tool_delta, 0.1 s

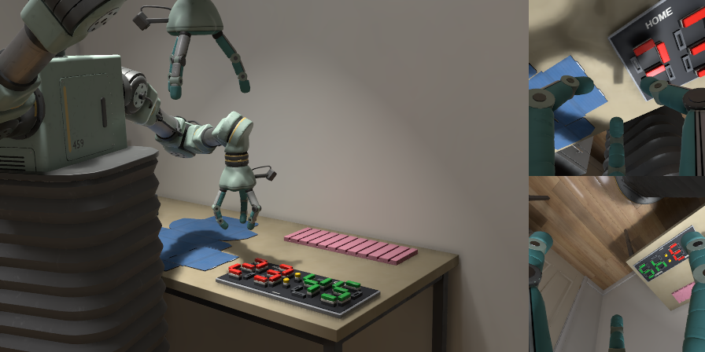R -118 83 1158, 0 100 0, 35 0 94, 142, tips 0 -82 147, 71 41 147, -71 41 147. L -79 462 1630, 0 100 0, 74 0 -67, 58, tips 0 38 146, 32 -19 147, -32 -19 147. Base. Camera 590, -1 21 98, 100 3 0

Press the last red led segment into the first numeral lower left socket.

R500500500500500500500 L539479470500500500501t500500500i500500500m499500500 B500500500
